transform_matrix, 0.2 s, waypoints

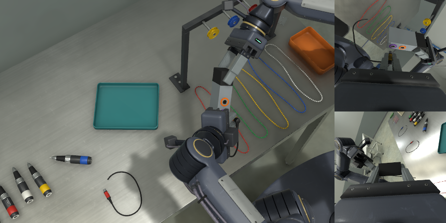R 391 188 1216, -39 80 -46, 70 -7 -71, 55. L 289 228 1197, 38 -71 -59, 64 -26 72, 11. Camera -26 545 2075, 41 -20 -89, -46 -89 -1
right matrix: 0.603 0.698 -0.385 0.391 0.593 -0.070 0.802 0.188 0.533 -0.713 -0.457 1.216; gripper: 0.055
left matrix: 0.664 0.642 0.384 0.289 0.659 -0.259 -0.706 0.228 -0.354 0.722 -0.595 1.197; gripper: 0.011

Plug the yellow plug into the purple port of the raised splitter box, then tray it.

right matrix: 0.604 0.697 -0.386 0.391 0.592 -0.069 0.803 0.188 0.533 -0.714 -0.454 1.216; gripper: 0.045
left gripper: 0.000
